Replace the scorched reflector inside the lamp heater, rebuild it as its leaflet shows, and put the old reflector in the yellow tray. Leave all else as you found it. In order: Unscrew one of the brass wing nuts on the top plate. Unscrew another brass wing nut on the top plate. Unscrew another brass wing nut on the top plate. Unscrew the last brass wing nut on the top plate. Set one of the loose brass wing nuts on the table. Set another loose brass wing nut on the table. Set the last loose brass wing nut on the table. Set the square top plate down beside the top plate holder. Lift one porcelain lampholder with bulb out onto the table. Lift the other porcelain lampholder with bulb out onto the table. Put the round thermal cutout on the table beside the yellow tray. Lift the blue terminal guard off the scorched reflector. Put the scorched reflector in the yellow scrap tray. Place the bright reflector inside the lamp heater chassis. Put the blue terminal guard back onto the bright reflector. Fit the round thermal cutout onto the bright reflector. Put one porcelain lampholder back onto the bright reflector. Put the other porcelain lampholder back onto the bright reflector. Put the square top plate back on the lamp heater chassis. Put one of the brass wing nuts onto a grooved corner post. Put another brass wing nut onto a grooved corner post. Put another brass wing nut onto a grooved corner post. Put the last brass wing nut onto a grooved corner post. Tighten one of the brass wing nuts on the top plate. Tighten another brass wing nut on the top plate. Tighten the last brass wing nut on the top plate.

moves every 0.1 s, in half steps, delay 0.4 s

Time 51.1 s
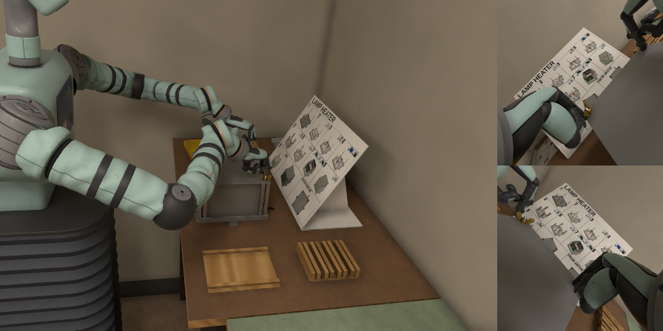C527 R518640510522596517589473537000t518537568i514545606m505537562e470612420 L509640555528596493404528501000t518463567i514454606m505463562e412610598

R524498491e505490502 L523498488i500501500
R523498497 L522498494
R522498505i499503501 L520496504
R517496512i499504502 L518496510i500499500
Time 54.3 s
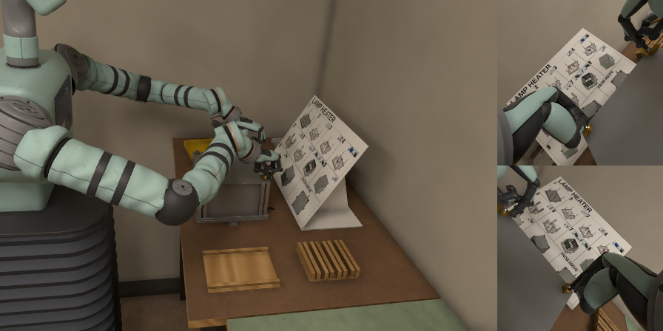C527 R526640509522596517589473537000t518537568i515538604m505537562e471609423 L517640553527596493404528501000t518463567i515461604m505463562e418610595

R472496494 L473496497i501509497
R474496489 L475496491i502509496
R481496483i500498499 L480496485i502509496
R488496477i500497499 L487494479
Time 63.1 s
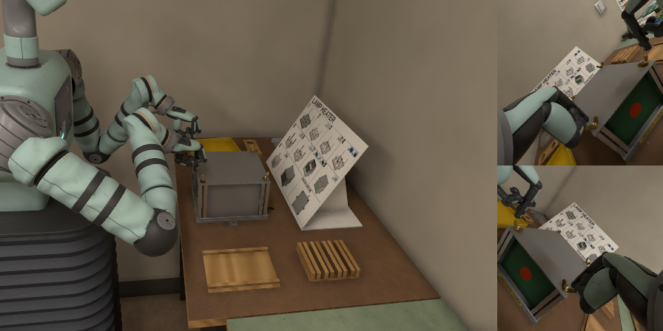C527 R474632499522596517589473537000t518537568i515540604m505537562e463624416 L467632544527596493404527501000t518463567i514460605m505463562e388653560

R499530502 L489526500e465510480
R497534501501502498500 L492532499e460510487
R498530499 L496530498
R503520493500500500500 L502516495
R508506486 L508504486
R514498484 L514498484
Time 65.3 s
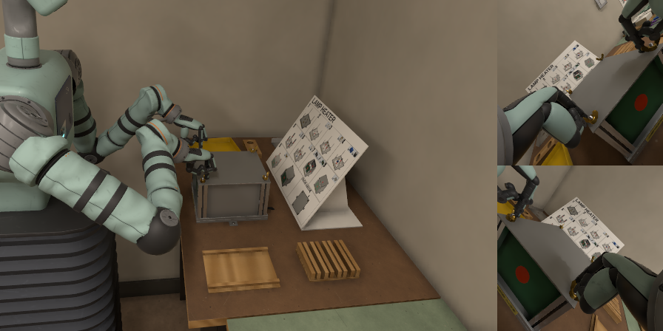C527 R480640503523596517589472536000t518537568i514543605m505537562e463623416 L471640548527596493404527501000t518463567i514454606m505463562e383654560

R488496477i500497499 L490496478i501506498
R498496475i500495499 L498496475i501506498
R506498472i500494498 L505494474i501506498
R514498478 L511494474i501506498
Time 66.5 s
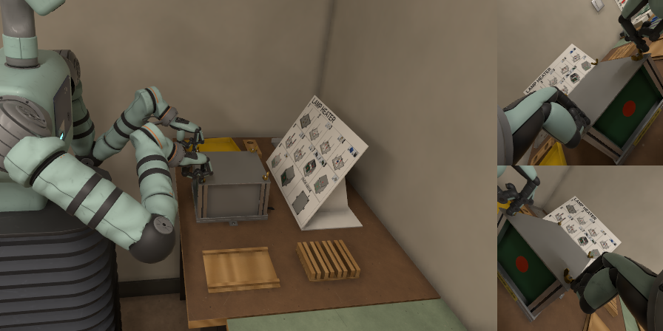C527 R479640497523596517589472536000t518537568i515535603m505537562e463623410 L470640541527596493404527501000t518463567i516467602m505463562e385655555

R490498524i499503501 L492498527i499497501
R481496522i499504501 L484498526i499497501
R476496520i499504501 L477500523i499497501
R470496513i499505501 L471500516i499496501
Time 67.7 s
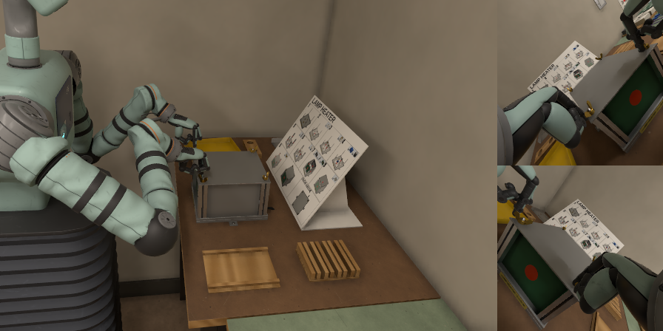C527 R475640502523596517589472536000t518537568i514546606m505537562e462626416 L466640548527596493404528501000t518463567i514455606m505463562e379655559

R516496483i500498499 L516496479
R523496488 L520498485i500501500
R524498495 L521498492i500501500
R523498503 L522498501i500501500
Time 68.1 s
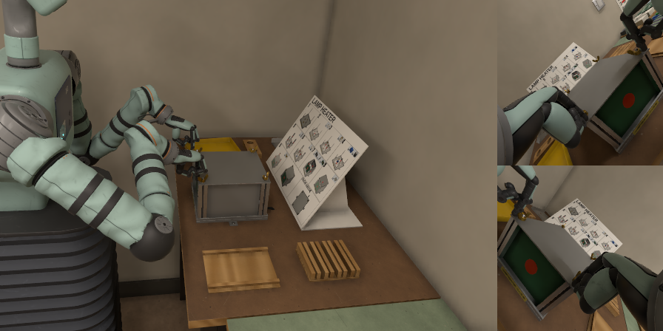C527 R475640499523596517589472536000t518537568i514542605m505537562e462625413 L466640544527596493404527501000t518463567i514457605m505463562e380655557

R519498511i499504502 L519498506
R515498515i499505502 L514496513
R509498519i499506502 L510496517
R499498522 L504496521
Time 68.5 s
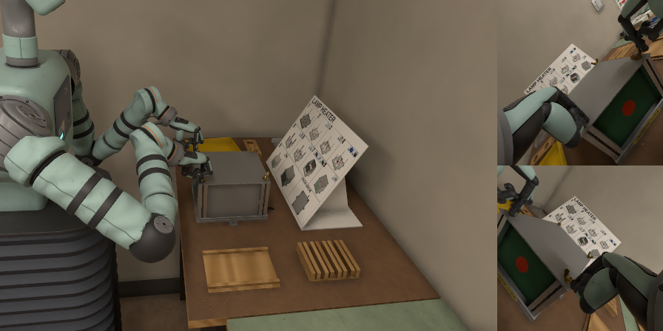C527 R480640497523596517589472536000t518537568i515536603m505537562e463622410 L470640541527596493404527501000t518463567i515463604m505463562e385655556

R492498523 L496498524i499497501
R484496521i499506502e502500521 L487498525i499497501
R477496518i499503501 L481498524i499497501
R473496512i499504501 L474500519i499498500e479502502
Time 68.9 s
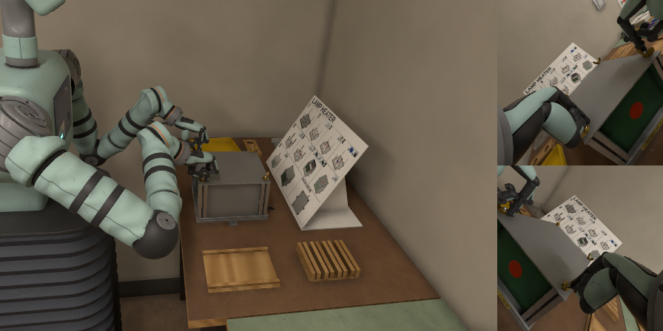C527 R482640499523596517589472536000t518537568i515537604m505537562e464622412 L473640543527596493404527501000t518463567i515465603m505463562e387654557

R471496507i500501500 L471498511
R470496498 L473496501i500502499
R474498489i500496499 L475496493i500503499
R481498483i501494498 L478496486
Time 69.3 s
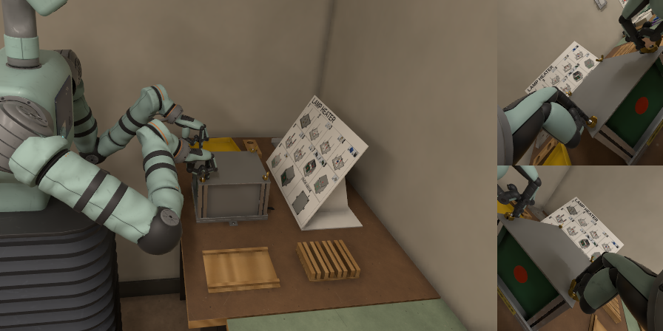C527 R481640503523596517589472536000t518537568i514543605m505537562e464622416 L472640547527596493404527501000t518463567i514458605m505463562e385654560

R487496479i501491497 L484496482i500501500
R495498476 L493496477
R503498473i501493498 L501496474
R510498476 L509498475
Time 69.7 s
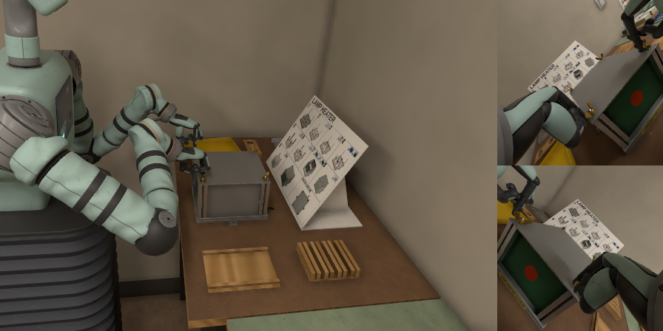C527 R475640503523596517589472536000t518537568i513548607m505537562e462625416 L466640548527596493404528501000t518463567i514459605m505463562e380655559

R518496484i499501501 L514498478
R522496490i500499500e510482487 L518498484
R523498497e511482490 L521498492
R523498503e510486498 L521496498i499497501
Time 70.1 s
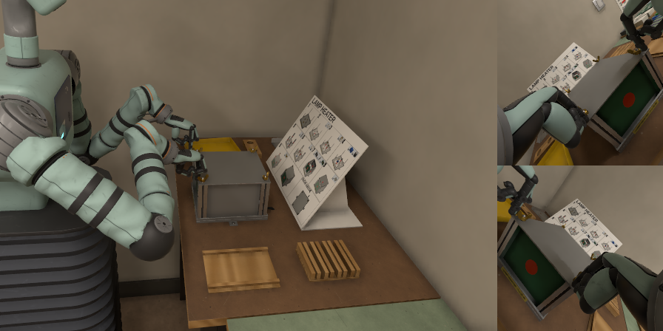C527 R475640499523596517589472536000t518537568i514540604m505537562e461625413 L465640545527596493404528501000t518463567i515460604m505463562e380655557

R521498507 L521496503
R513498506 L514498504i499496501
Ri499506502 L505498502i499495502
hold
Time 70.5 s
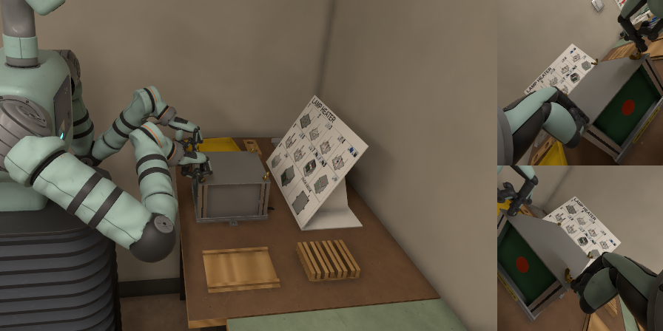C527 R479640497523596517589472536000t518537568i515536603m505537562e463622410 L469640541527596493404527501000t518463567i515462604m505463562e384655555

Ri499506502
Ri499506501 Li499495502
Li499495502
R501498507i499504501 L502498505i499494502
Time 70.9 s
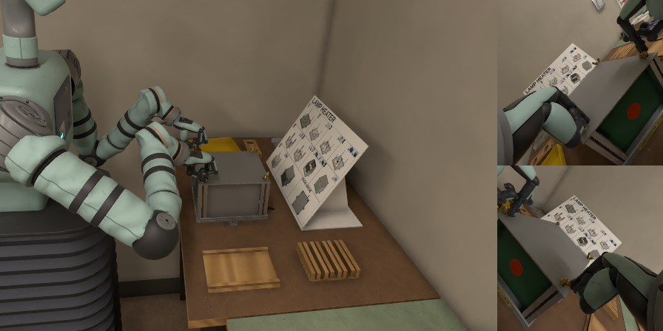C527 R482640498523596517589472536000t518537568i515536603m505537562e464621410 L472640542527596493404527501000t518463567i515462604m505463562e386655556

R504498515i499505501 L505498513
R500496520 L505498519
R494496524 L501498522i499496501
R489498521 L495498522
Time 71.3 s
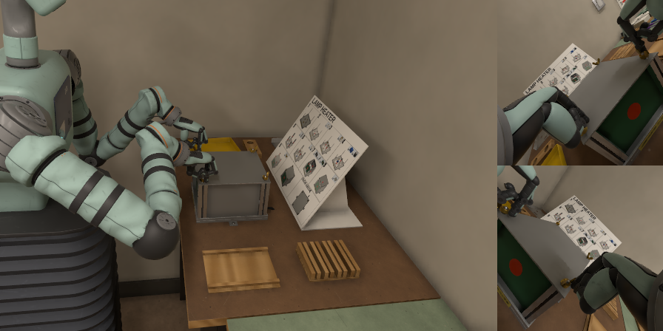C527 R482640498523596517589472536000t518537568i515538604m505537562e464621410 L472640542527596493404527501000t518463567i515461604m505463562e386655556

R481498518i499506501 L487498520
R475496513i499506501 L479496519
R471496507 L475496513
R471496501 L473498506i499500500
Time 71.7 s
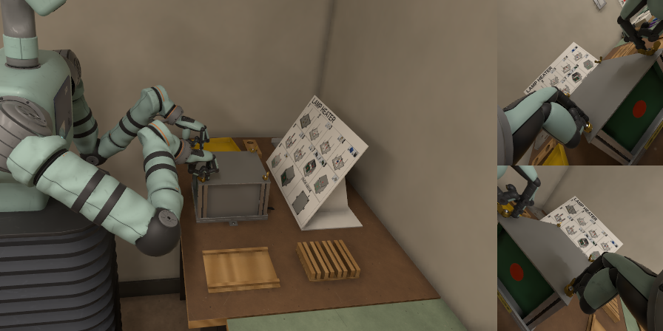C527 R482640501523596517589472536000t518537568i515539604m505537562e464621414 L473640545527596493404527501000t518463567i514458605m505463562e387654558

R473498492i500501500 L474498499i500501500
R478498486i500499500e498502490 L475496491
R485498480 L480496485i501506498
R493498477i500498499 L487496481i501507498
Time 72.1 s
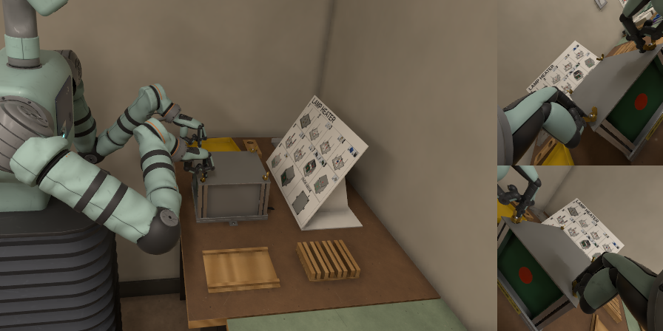C527 R478640504523596517589472536000t518537568i514544606m505537562e463624417 L470640548527596493404527501000t518463567i514455606m505463562e383654560

R500498476i500497499 L493496477i501508498e502506481
R508498477 L501496474i501508498
R516496479i500497499 L509496475i501505498
R520496485i500497499 L514496478
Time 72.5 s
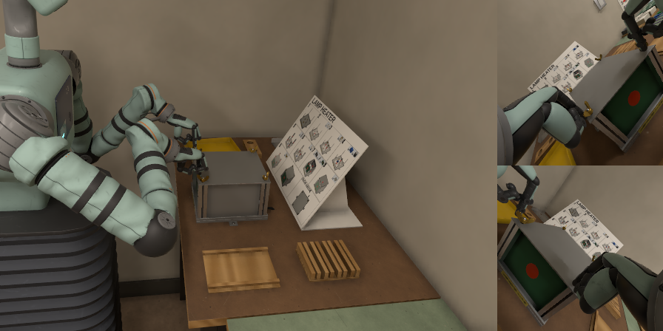C527 R475640502523596517589472536000t518537568i514545606m505537562e462625416 L466640548527596493404528501000t518463567i513453606m505463562e380655559

R524498491 L519498487i499498501
R524498500i500499500 L522498494i499496502
R523498508i500499500 L522498501i499495502
R516498514i500502501 L519498506i500498501
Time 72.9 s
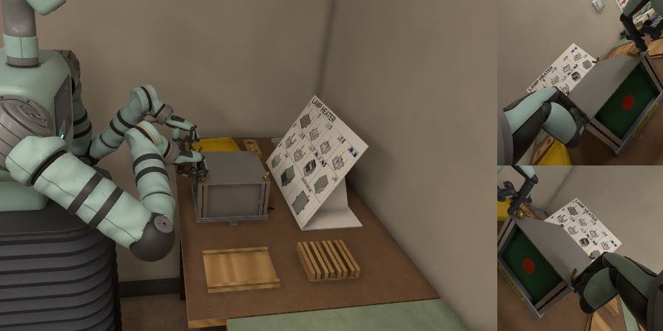C527 R476640498523596517589472536000t518537568i514540604m505537562e462624411 L466640543527596493404528501000t518463567i515464603m505463562e381655556

R508496517 L512496512
R499496517 L506496516
R492496518 L501496518
R488498517 L494496519
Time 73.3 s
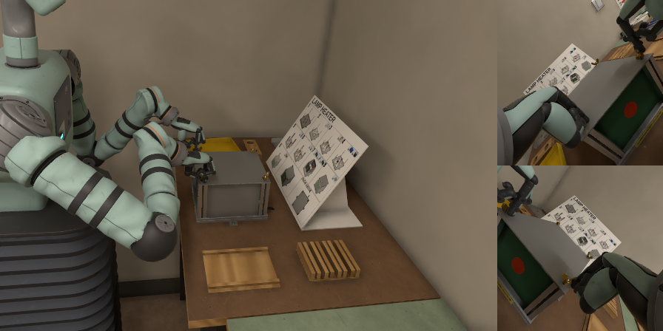C527 R481640498523596517589472536000t518537568i515538604m505537562e463622410 L471640542527596493404527501000t518463567i515461604m505463562e386655555

R485496513e501500518 L489498519
R479496508e501502513 L484498517
R474496504 L477498512
R474498500 L475496507i500503499
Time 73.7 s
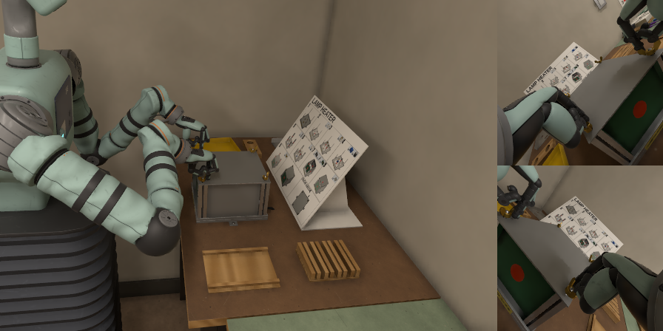C527 R482640502523596517589472536000t518537568i515540605m505537562e464622414 L473640545527596493404527501000t518463567i515460605m505463562e387654557

R477498492 L475496502
R481498487 L476496496
R488498484 L482498490
R494498484 L489498486i500499500
